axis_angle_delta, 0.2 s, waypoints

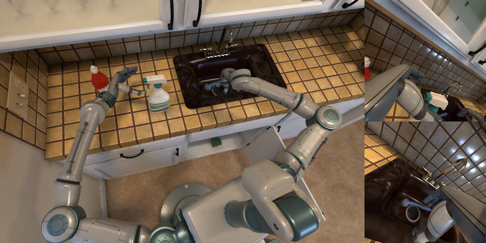R 547 -350 1018, 1 -4 -100, 91 -41 3, 65, tips 15 8 122, 21 87 123, 4 88 123, -12 88 120, -28 89 104. L 622 59 1198, -9 -95 -30, -99 11 -7, 93, tips 15 9 122, 21 -102 119, 4 -104 123, -13 -104 119, -29 -101 99. Camera 147 161 1863, 33 -24 -91, -46 -89 7

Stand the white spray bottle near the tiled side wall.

right position: 0.0 0.0 0.0; gripper: 6.5; thumb: 0.0 -0.1 0.0; index: 0.0 0.1 0.0; middle: 0.0 0.0 0.0; ring: 0.0 0.0 0.0; little: 0.0 0.1 0.0
left position: -0.2 -1.4 -0.4; rotation: 0.41 0.28 -0.87 4.0; gripper: 8.8; thumb: 0.0 -0.5 0.0; index: 0.0 0.3 0.2; middle: 0.0 0.5 0.0; ring: 0.0 0.5 0.0; little: 0.0 0.2 0.2
